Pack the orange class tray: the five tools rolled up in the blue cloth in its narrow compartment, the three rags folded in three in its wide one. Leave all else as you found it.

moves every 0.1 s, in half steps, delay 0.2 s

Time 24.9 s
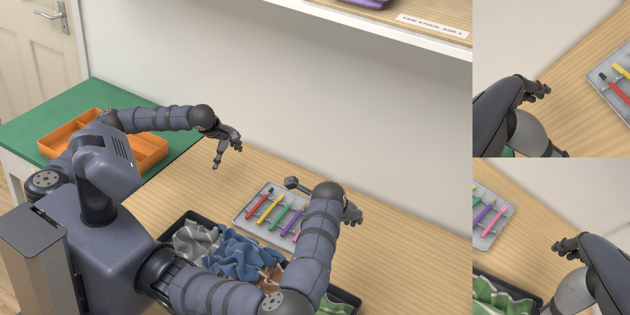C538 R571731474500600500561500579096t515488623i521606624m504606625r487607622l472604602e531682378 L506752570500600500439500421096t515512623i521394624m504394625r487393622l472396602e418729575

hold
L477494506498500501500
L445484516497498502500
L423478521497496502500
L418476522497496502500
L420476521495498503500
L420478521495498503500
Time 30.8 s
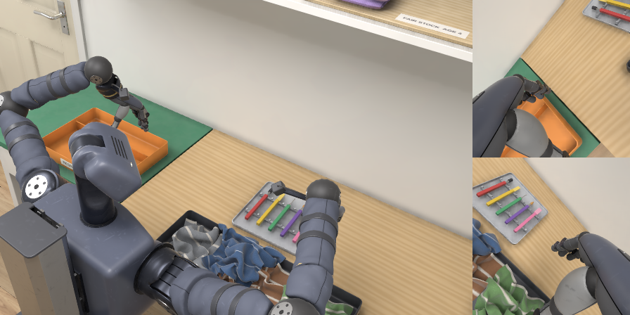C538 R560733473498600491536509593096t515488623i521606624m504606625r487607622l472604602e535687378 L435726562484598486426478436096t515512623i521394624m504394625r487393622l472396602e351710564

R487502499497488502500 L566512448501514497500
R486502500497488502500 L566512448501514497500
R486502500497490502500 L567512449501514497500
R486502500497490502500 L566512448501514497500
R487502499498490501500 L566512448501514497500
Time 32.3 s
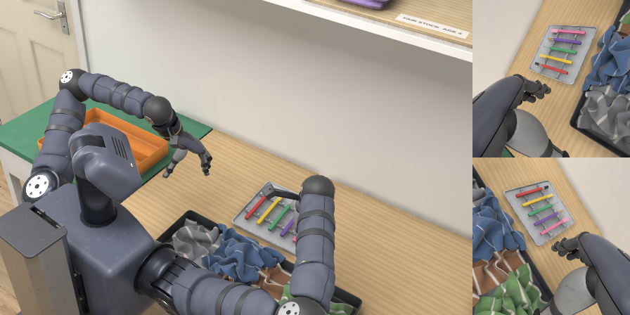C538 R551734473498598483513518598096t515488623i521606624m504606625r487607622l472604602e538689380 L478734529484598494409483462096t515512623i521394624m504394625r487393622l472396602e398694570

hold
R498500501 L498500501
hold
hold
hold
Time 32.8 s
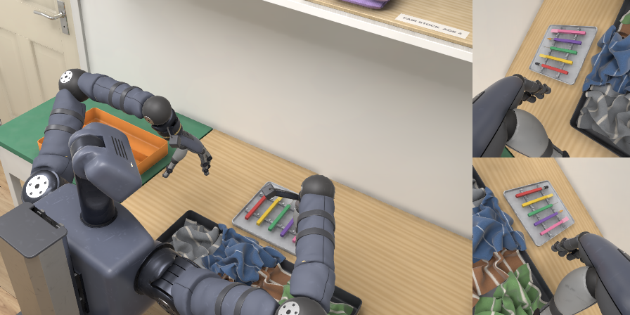C538 R551734473498598483513518598096t515488623i521606624m504606625r487607622l472604602e538689380 L478734529484598494409483462096t515512623i521394624m504394625r487393622l472396602e398694571

R502512518501486504500t500504501i500496501m500496500r500496500l500497502 L515512507496512498500t500496501i500504501m500504500r500504500l500503502
R505522535503472508500t500512501i500488501m500488500r500488500l500491505 L527522515492524496500t500489501i500512501m500512500r500512500l500509505
R507528546502468511500t500511501i500488501m500488500r500488500 L534528521492528496500i500512501m500512500r500512500
R506526547502468511500t500513500i500488500m500488500r500488500l501491504 L534526521492528496500t500487500i500512500m500512500r500512500l501509504
R502524542501468509500t500508500i500494500r500494500l501492503 L530524516491528494500i500506500r500506500l501508503
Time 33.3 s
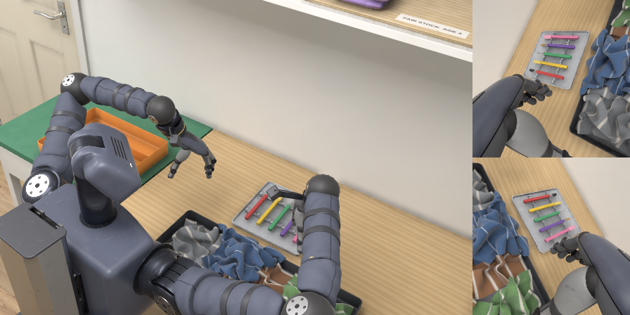C538 R552737478496598483499517599088t515495624i521597626m504599625r488599622l472599605e541690383 L482738531485598492405483473088t515505624i521403626m504401625r488401622l472401605e399698572

R503524539501468509500t500509501i500496500m500497500r500494500 L530524516491528494500t500491501i500504500m500503500r500507500
R505524543502470511500t500504500i500498500m500497500r500497500l500495501 L530526518491528494500t500496500i500502500m500503500r500503500l500505501
R506526544502470511500t500506500i500498500m500498500r500496500 L532526519492526496500t500493500i500502500m500502500r500504500
R505526543503468508500t501516499i500492500m500495500l500499500 L531526517492526496500t501483499i500508500m500505500
R504526541503468508500t500501500i500499500m500499500 L530524516492528496500t500499500i500501500m500501500
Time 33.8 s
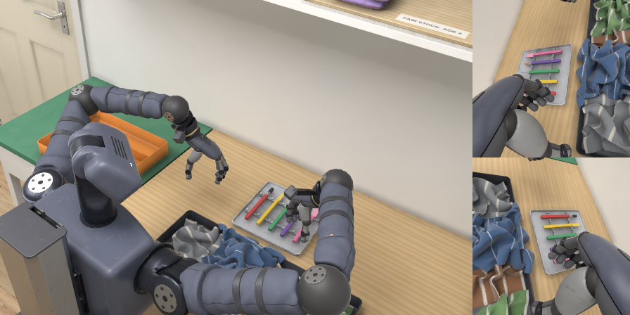C538 R553744490492598482469514594066t515508625i521588626m504590625r488589622l473588609e550689398 L490745536486598488401486500067t515493625i521412626m504410625r488412622l473412609e401709576

R504524541502470511500t500509499i500493500m500495500 L530524516491528494500t500504500i500501500m500503500e521532503
R505524543502470511500t499491500i500502500m500499500 L531526517491528494500t499509500m500501500
R505526543502468511500 L531526517492528496500
R505526543501468509500 L531526517492528496500
R505526543501468509500 L531526517492526496500
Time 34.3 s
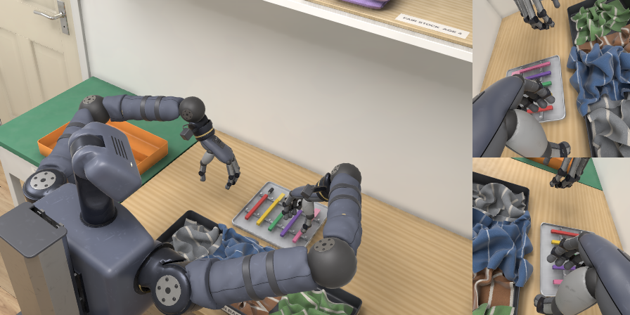C538 R554751501489598481441509580055t515514624i521583626m504585625r488587622l473588609e556691416 L499752540487598484404492527062t515491624i521415626m504414625r488413622l473412609e407719577

R503526544502468511500e514536573 L531524517491526494500
R503526544502470511500e511540573 L531524517491528494500
R505524540503472508500 L530524516492526496500
R503514525501482504500 L518514509496516498500
hold
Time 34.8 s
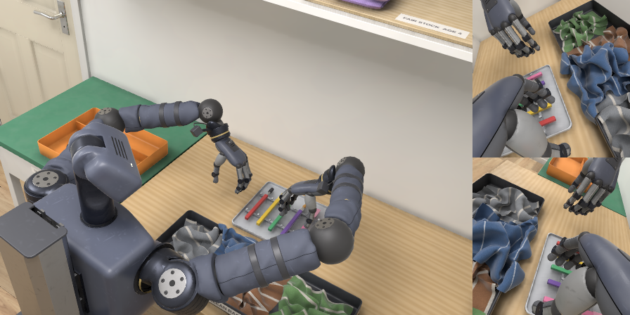C538 R555758513486597479420501560062t515508624i521585626m504586625r488587622l473588609e560698437 L508758545486597479414499551062t515492624i521415626m504414625r488413622l473412609e417728575

hold
L498498497500500500500
hold
hold
hold
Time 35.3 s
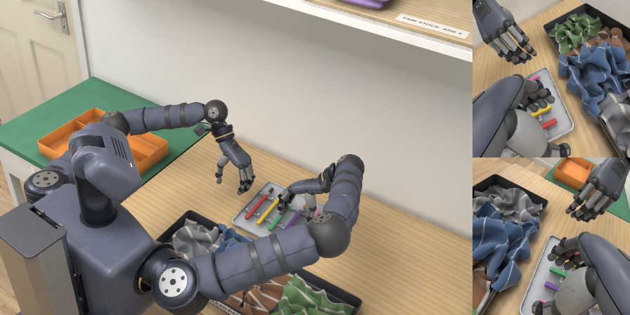C538 R555759515486597478417500555062t515508624i521585626m504586625r488587622l473588609e560701443 L509759546486597478417500555062t515492624i521415626m504414625r488413622l473412609e420730574

R504496495
R509490489501502497500
R516484481501506494500
R524478474500508493500
R530470465499508491500e495476467
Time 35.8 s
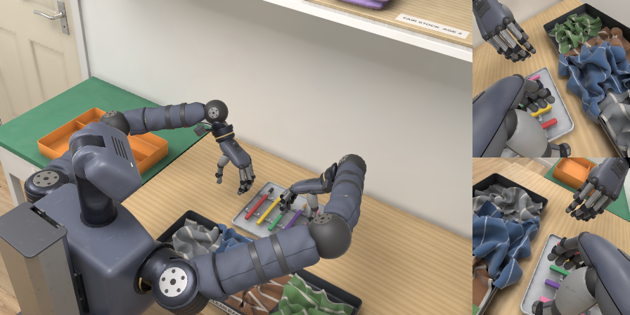C538 R557758514487597478417501556062t515508624i521585626m504586625r488587622l473588609e560700441 L509760546486597478417500555062t515492624i521415626m504414625r488413622l473412609e420730574

R534466457498510489500e493472461
R534462450498514489500e493474451
R536460444498516489500e492478442
R538458435498516489500e489480437
R538458428498518489500e487482431
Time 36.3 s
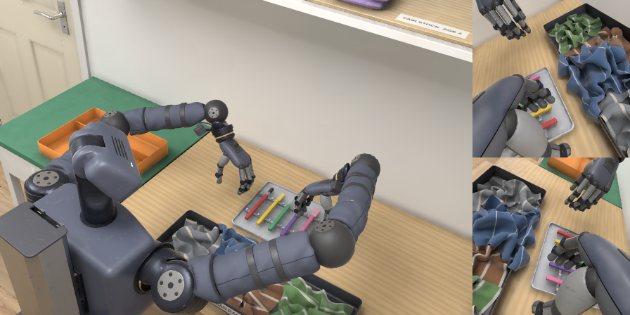C538 R566749503493597478424509565062t515508624i521585626m504586625r488587622l473588609e558694431 L509760546486597478417500555062t515492624i521415626m504414625r488413622l473412609e420730574

R535458423498520489500e485486428
R531462421499520491500e484494424
R525468420501522494500e483502422
R520474419502522496500e481508423
R515482422501520497500e482520425
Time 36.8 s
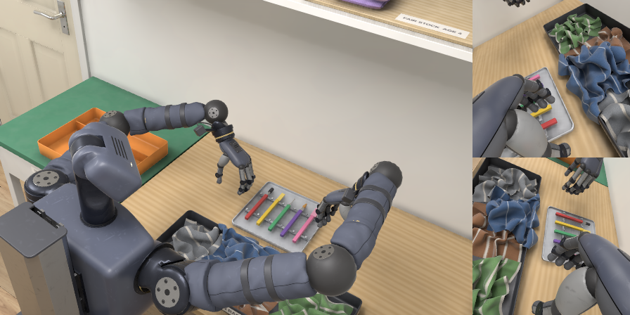C538 R575739482498598479438515577062t515508624i521585626m504586625r488587622l473588609e555691411 L509759546486597478417500555062t515492624i521415626m504414625r488413622l473412609e420730574

R509488428502518499500e483528429
R504496434503516501500e484534434
R499502442504514502500e485542440
R494508453505512504500e489548449
R490512464505510504500e492552457
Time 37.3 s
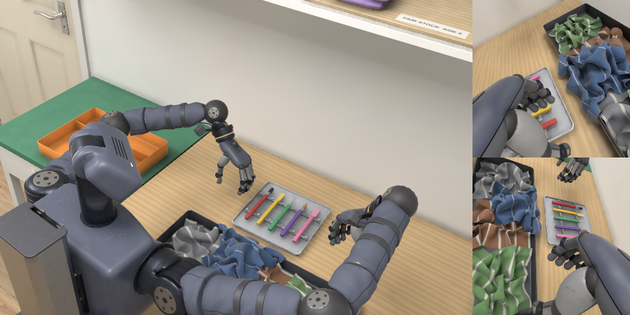C538 R578735463495598482454513588062t515508624i521585626m504586625r488587622l473588609e550697391 L509760546486597478417500555062t515492624i521415626m504414625r488413622l473412609e420730574

R487514475507508503500e496554466
R485516486507504503500
R482516495505502504500
R481516504505500504500
R479512512505498504500
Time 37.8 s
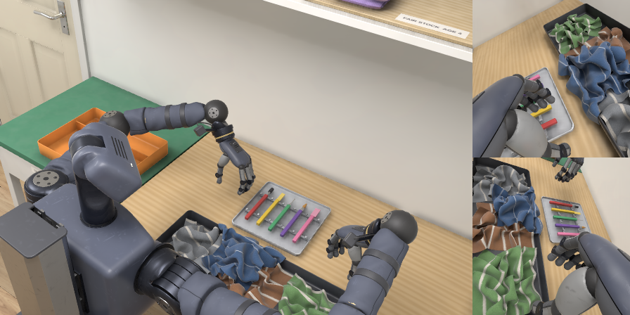C538 R575739456491599489460506591062t515508624i521585626m504586625r488587622l473588609e549712380 L509759546486597478417500555062t515492624i521415626m504414625r488413622l473412609e420730574

R480510516506498501500e511540505
R479506519504496499500e512544511
R480504521504496499500
R483504521503496498500e510532515
R483500521503496498500e515536521
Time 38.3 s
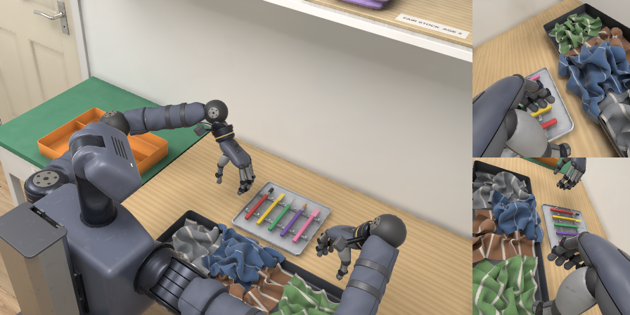C538 R569742460490599494458501591062t515508624i521585626m504586625r488587622l473588609e551725380 L509759546486597478417500555062t515492624i521415626m504414625r488413622l473412609e420730574

R485498520503496498500e515526521
R487498516502496499500e510514515
R489498512502496499500e508510512
R494498509e506506508
R496498505e502502503
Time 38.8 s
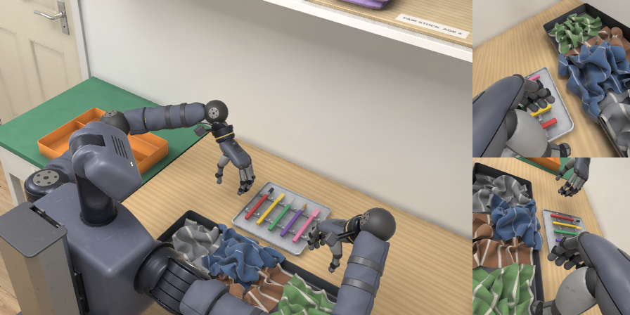C538 R565742465492600496454500589062t515508624i521585626m504586625r488587622l473588609e554732385 L509760546486597478417500555062t515492624i521415626m504414625r488413622l473412609e420730574

L500500500
R498500501
hold
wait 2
R501502502500498500500
R501508509501496502500
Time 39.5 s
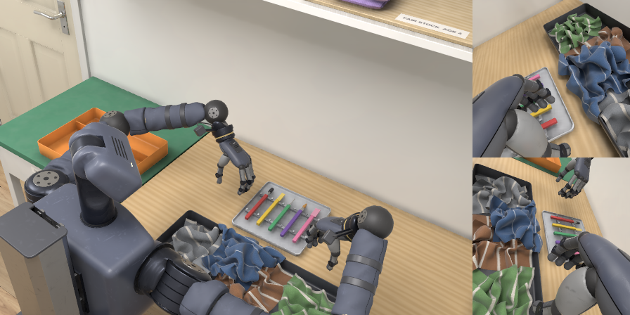C538 R565742466492600496454500589062t515508624i521585626m504586625r488587622l473588609e555733386 L509760546486597478417500555062t515492624i521415626m504414625r488413622l473412609e420730574

R500520522502494506500e511520524
R498530536502490511500e515524533
R495538549502486513500e520528547
R490542563500482514500e523528559
R483546575499478513500e524526571
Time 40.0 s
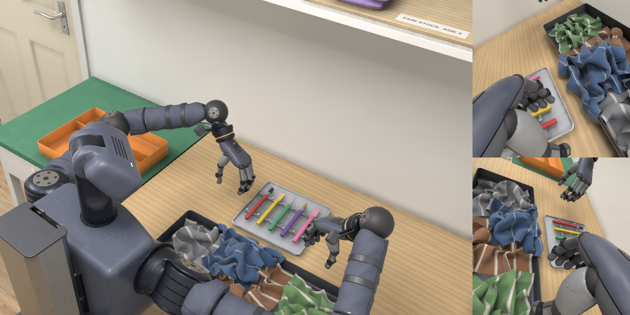C538 R564747472486599497449496586062t515508624i521585626m504586625r488587622l473588609e557737390 L509760546486597478417500555062t515492624i521415626m504414625r488413622l473412609e420730574

R473544581500474510500e523526583
R467540586497472507500e522514592
R463536584495472503500e518502590
R461530578493474500500e514492587
R463524569493476497500e508488579
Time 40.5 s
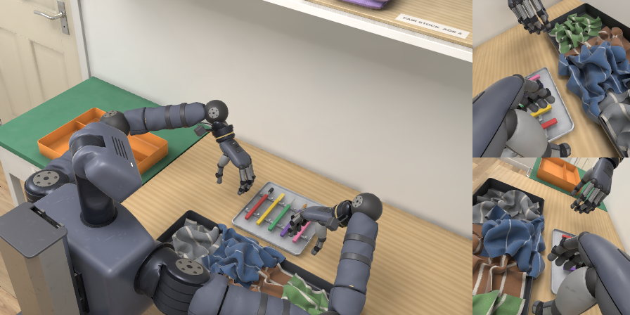C538 R558759493478597490431492572062t515508624i521585626m504586625r488587622l473588609e563743411 L509760546486597478417500555062t515492624i521415626m504414625r488413622l473412609e420730574

R466518557494478495500e504484570
R472512544494482495500e502482559
R482508530495488493500e500486539
R490504517e500492522
Re500496507
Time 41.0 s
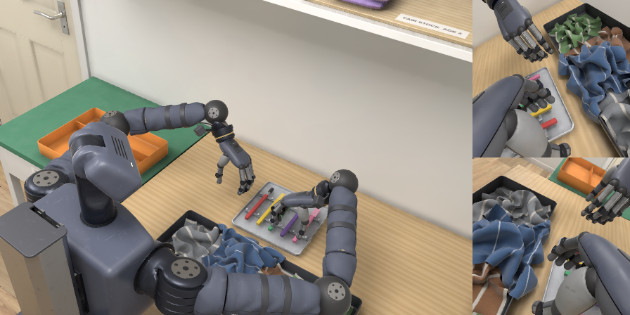C538 R549764508484596479417499556062t515508624i521585626m504586625r488587622l473588609e565740432 L509760546486597478417500555062t515492624i521415626m504414625r488413622l473412609e420730574

R500500500500500500500
hold
hold
R496516498t500495500i500504500m500504500r500504500l500504499 L498524487
R495530496t500494500i500506500m500506500r500506500l500505499 L498548472
R495536496 L497558468e496524501
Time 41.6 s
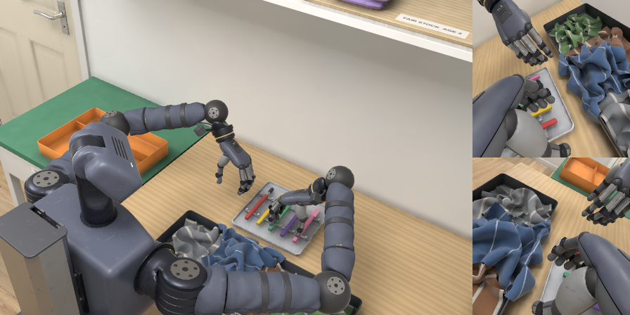C538 R548765509486597478417500555062t515508624i521585626m504586625r488587622l473588609e565739435 L509760546486597478417500555062t515492624i521415626m504414625r488413622l473412609e420730574

R495536496l500502499 L497556468e491518501
R494536495 L497558468e493522500
R494536495 L496556469e496532498
R495536496 L495546475e496528498
R495534493 L492538481e493518500
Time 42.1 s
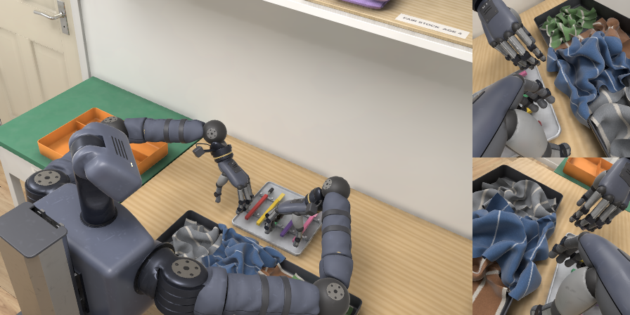C538 R547774508486597478417500555074t514503625i521591626m504591625r488592622l473591608e565742432 L509774538486597478417500555062t515492624i521415626m504414625r488413622l473412609e419737574

R494534492 L490534485
R494532492 L490532485
R494534492 L490532485
R495532493 L491530487
R497520495 L492518491
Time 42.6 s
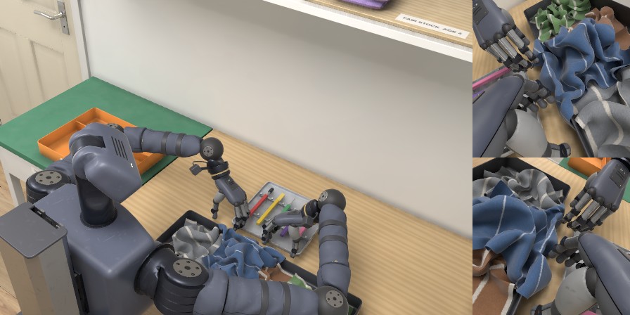C538 R546783507486597478417500555074t514502624i521591626m504591625r488592622l473590609e564746430 L507785532486597478417500555062t515492624i521415626m504414625r488413622l473412609e417742574

hold
hold
L500500500
Rt501504500i500497500m500496500r500496500l499497500 Lt500496500i501504500m500504500r500504500l500505500
Ri500496500m500495500r500495500l499496500 Lt500495500m500505500r500505500l500506500
Rt500504500m500495500l499497500 Lt500495500i500505500m500505500r500505500l500506500
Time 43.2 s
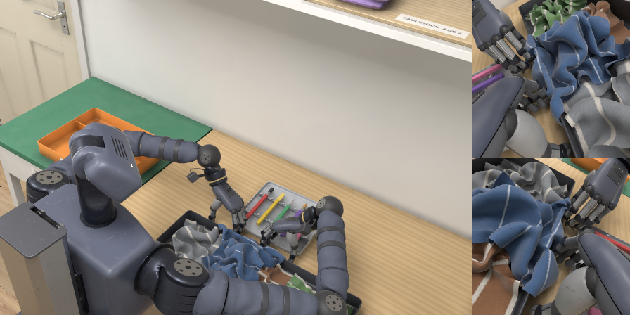C538 R545788506486597478417500555074t514502624i521591626m504591625r488592622l473590609e564748428 L505789530486597478417500555062t515492624i521415626m504414625r488413622l473412609e416745574

Rt500504500i500496500m500495500r500495500l499501499 Lt500496500i500505500m500505500r500505500l500505500
Rt500504500i500496500m500495500r500495500l499503498 Lt500496500i500505500m500505500r500505500l500506500
Rt500504500i500496500m500495500r500495500l499503498 Lt500496500i500505500m500505500r500505500l500506500
Rt500504500i500496500m500495500r500495500l499508498 Lt500496500i500505500m500505500r500505500l500506500
Rt500504500i500496500m500495500r500495500 Lt500496500i500505500m500505500r500505500l500505500
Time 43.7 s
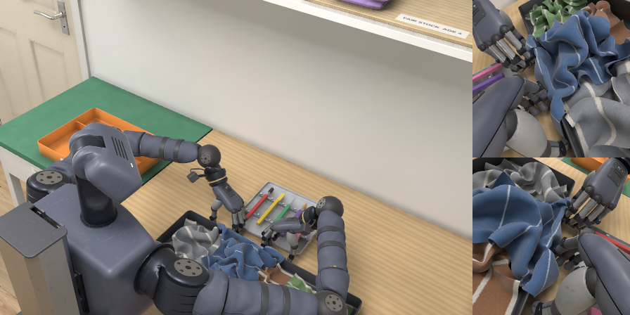C538 R545788506486597478417500555062t515508624i521586626m504584625r488585622l473583611e564748428 L505789530486597478417500555049t515485624i521421626m504421625r488421622l473421609e416745574

Rt500504500i500495500m500495500r500495500 Lt500496500i500506500m500505500r500505500l500505500
Rt500504500i500495500m500495500r500495500 Lt500496500i500506500m500505500r500505500l500505500
Rt500504500i500495500m500495500r500495500 Lt500496500i500506500m500505500r500505500l500505500
Rt500504500i500495500m500495500r500495500 Lt500496500i500506500m500505500r500505500l500505500
Rt500504500i500494500m500495500r500495500 Lt500495500i500506500m500505500r500505500l500505500
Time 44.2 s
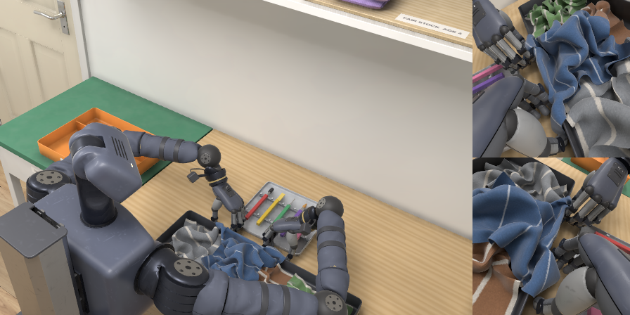C538 R545788506486597478417500555049t515514624i521579626m504577625r488578622l472590609e564748428 L505789530486597478417500555036t515480624i521429626m504429625r488428622l472430609e416745574

Rt500504500i500494500m500495500r500495500 Lt500495500i500506500m500505500r500505500l500505500
Rt500504500i500494500m500495500r500495500 Lt500495500i501506500m500505500r500505500l500505500
Rt500504500i500494500m500495500r500495500 Lt500495500i501506500m500505500r500505500l500505500
Rt500504500i500494500m500495500r500495500 Lt500495500i500506500m500505500r500505500l500505500
Rt500504500i500494500m500495500r500495500 Lt500495500i500507500m500505500r500505500l500505500
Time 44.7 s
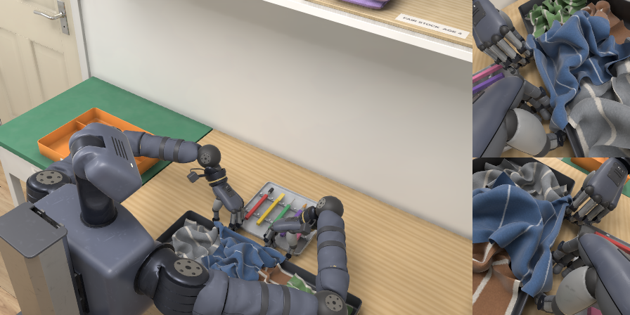C538 R545788506486597478417500555035t515519625i521570626m504569625r488570622l472590609e564748428 L505789530486597478417500555021t515473625i521437626m504437625r488436622l472438609e416745574

Rt500504500i500494500m500495500r500495500 Lt500495500i500507500m500505500r500505500l500505500
Rt500505500i500494500m500495500r500495500 Lt500495500i500507499m500505500r500505500l500505500
Rt500505500i500494500m500495500r500495500 Lt500495500i500508499m500505500r500505500l500505500
Rt500505500i500494500m500495500r500495500 Lt499495500i500507499m500506500r500505500l500505500
Rt500505500i500493500m500495500r500495500 Lt499494500m500506500r500505500l501504500
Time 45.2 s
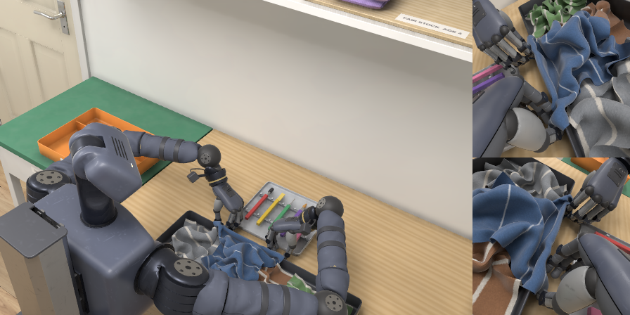C538 R545788506486597478417500555021t515525625i521561626m504561626r488562622l472590609e564748428 L505789530486597478417500555006t516466625i521447626m504444626r488444622l472445609e416745574

Rt500505500i500493500m500495500r500495500 Lt500493500m500506500r500506500
Rt500505500i500493499m500494500r500494500 Lt500495499i499502499m500502499
Rt499505500i500492498m500494500r500494500 Lt501481494i499509497m500507497l500501500
Rt499505500i500494498m500494500r500494500 Lt503469487i498515493m501510494
Rt500506500m500495500r500494500 Lt505461481i497519490m501513493
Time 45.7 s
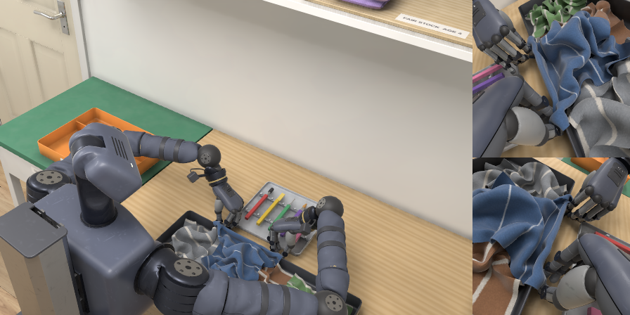C538 R545788506486597478417500555006t516532625i521553626m504554626r488555622l472590609e564748428 L505789530486597478417500555000t515465626i521451625m504449627r488452622l473451609e416745574

Rt500506500 Li497520490
Rt500508499i500499500 Lt504463482
Rt501510497i499495498m500498499
Rt502522492i498488495m500495497l501499500
Rt504531485i497481491m501492495
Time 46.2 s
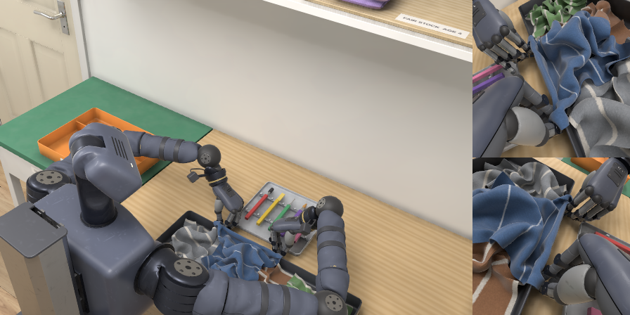C538 R545788506486597478417500555000t515535626i521550625m504547626r488547622l472590609e564748428 L505789530486597478417500555000t516462625i522449626m504450626r488453622l472451609e416745574

Rt505535483i498479490m501492495l500498500
Rt505534483i498478490l500498501
Rl500498501
hold
Rl500501500
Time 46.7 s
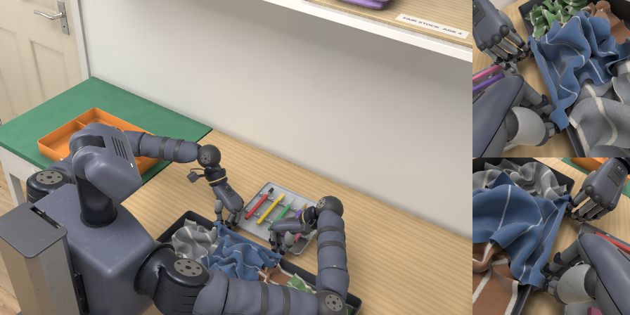C538 R545788506486597478417500555000t515539625i522551626m506545624r488547622l472588609e564748428 L505789530486597478417500555000t516462625i522449626m504450626r488453622l472451609e416745574

hold
R500498500 L500498500
R500484500 L500482500
R500468500 L500466500
R499460498 L500460500
R499458498e504480502 L498458501
